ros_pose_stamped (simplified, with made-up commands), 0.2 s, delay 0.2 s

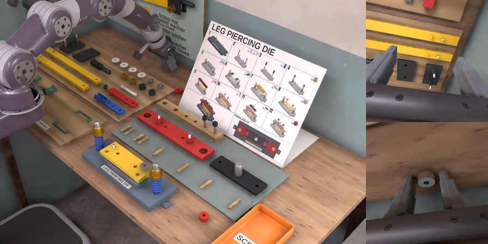R 683 -111 10, 40 -1 -92, 1 100 0, 41. L 371 218 156, 1 0 -100, 0 100 0, 94. Base. Camera -374 -1244 934, 56 56 -61, 71 -71 0
right_pose: {position: {x: 0.6829, y: -0.1108, z: 0.0100}, orientation: {x: 0.005, y: 0.979, z: -0.003, w: 0.204}}
right_gripper: {position: 0.0412}
left_pose: {position: {x: 0.3709, y: 0.2176, z: 0.1564}, orientation: {x: -0.001, y: 1.000, z: 0.001, w: 0.004}}
left_gripper: {position: 0.0940}
base: {forward: 0.0000, left: 0.0000, turn_left: 0.000}

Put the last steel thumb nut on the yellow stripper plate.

right_pose: {position: {x: 0.6828, y: -0.1109, z: 0.0142}, orientation: {x: 0.005, y: 0.979, z: -0.003, w: 0.205}}
right_gripper: {position: 0.0012}
